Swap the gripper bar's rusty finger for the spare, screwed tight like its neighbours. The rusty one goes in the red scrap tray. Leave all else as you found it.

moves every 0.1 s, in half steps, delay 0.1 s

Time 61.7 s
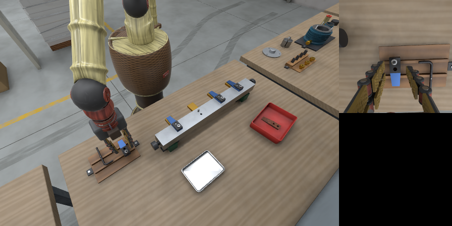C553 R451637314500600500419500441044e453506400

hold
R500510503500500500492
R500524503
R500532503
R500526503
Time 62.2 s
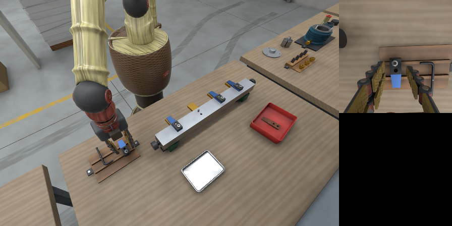C553 R452640315500600500419500441043e454507398

R499520504
R499514504
R500506503
R500500503
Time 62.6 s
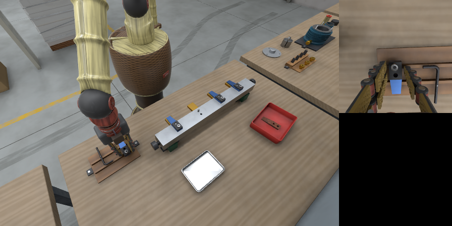C553 R452645314500600500419500441036e453510397

hold
R499496504500500500481
hold
hold
hold
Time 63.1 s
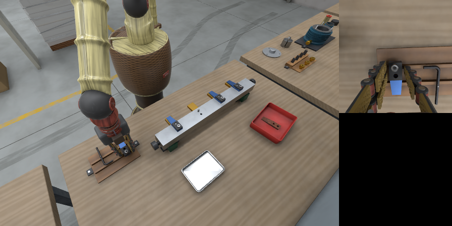C553 R452645315500600500419500441036e453510396

hold
hold
hold
hold
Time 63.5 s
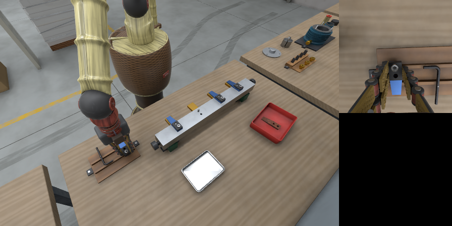C553 R452645315500600500419500441026e453510396

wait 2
R500484503
R500468503
R503450503
R507438507
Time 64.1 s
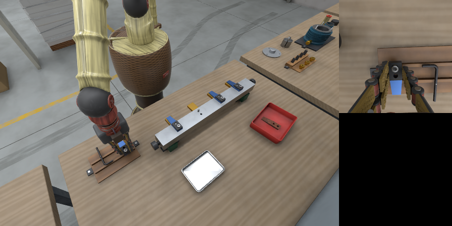C553 R452642315500600500419500441026e454509397

R520416511
R536402520
R559396531
R576402541
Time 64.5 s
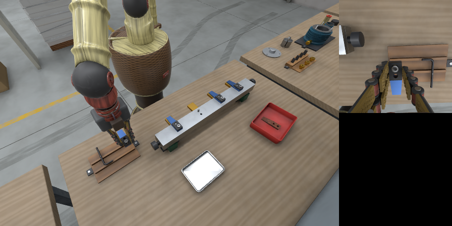C553 R458625317500600499419500441026e456500405

R591412546
R598422550
R604436553
R608446554
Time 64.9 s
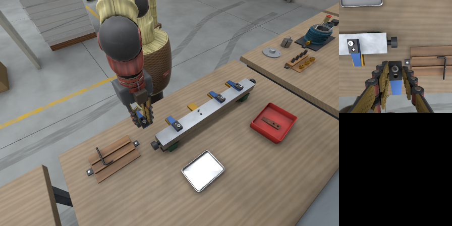C553 R474610325499600499419499441026e463489417

R614460557
R617470560
R618488561
R618502561
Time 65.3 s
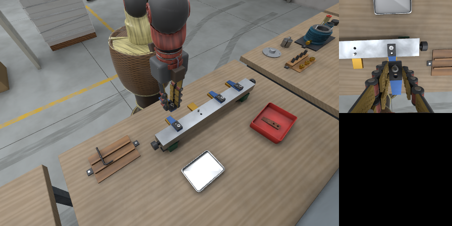C553 R501601338499600499419499441026e472484426

R612528558
R599550552
R572568540
R545572525
